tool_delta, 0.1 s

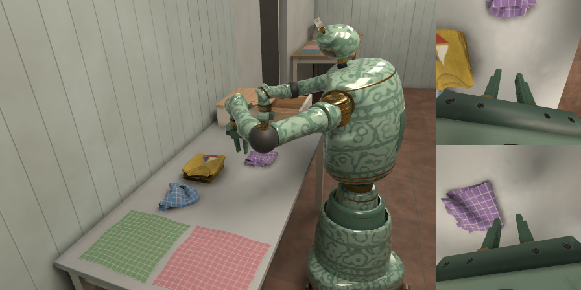R 177 676 1499, 0 100 0, 37 0 93, 30. L 44 626 1233, 5 100 7, 79 0 -61, 28. Base. Camera 1558, -4 43 90, 100 9 0

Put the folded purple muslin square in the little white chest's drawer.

R504477526501500499500 L500500500 B500500500
